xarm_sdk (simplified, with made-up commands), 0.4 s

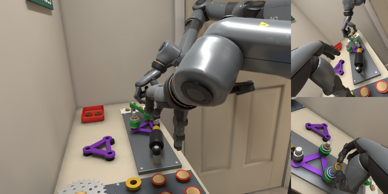R 515 -216 104, -1 12 -99, 100 9 0, 7, tips 17 29 107, 25 61 109, 6 44 68, -13 41 60. L 517 149 183, 8 -32 -94, -25 91 -33, 96, tips 17 13 122, 29 -106 123, 6 -108 124, -13 -40 67. Base. Camera 602 582 395, -10 -95 -31, -99 12 -5
right.set_servo_cartesian([515.1, -216.4, 104.3, -179.9, -7.0, 95.2])
right.set_gripper_position(61)
right.move_thumb(16.8, 29.0, 107.3)
right.move_index(25.2, 61.2, 109.0)
right.move_middle(5.6, 43.6, 68.3)
right.move_ring(-13.3, 41.2, 60.0)
left.set_servo_cartesian([517.1, 149.1, 182.8, -160.5, -0.4, -164.8])
left.set_gripper_position(850)
left.move_thumb(16.6, 12.6, 121.8)
left.move_index(29.1, -106.1, 123.2)
left.move_middle(5.6, -107.5, 124.4)
left.move_ring(-13.1, -40.2, 66.5)
base.move(0.0, 0.0, 0.0)

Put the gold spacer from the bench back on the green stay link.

right.set_servo_cartesian([516.1, -216.2, 99.4, -179.4, -7.5, 95.2])
right.set_gripper_position(32)
right.move_thumb(17.2, 30.8, 106.5)
right.move_index(25.2, 58.7, 107.9)
right.move_middle(5.6, 43.6, 68.4)
right.move_ring(-13.5, 41.1, 60.1)
left.set_servo_cartesian([517.0, 149.0, 182.8, -160.5, -0.4, -164.8])
left.move_thumb(16.7, 12.8, 121.7)
left.move_index(28.7, -105.5, 123.6)
left.move_middle(5.6, -107.4, 124.5)
left.move_ring(-13.2, -40.1, 66.2)
base.move(0.1, 0.0, 0.0)
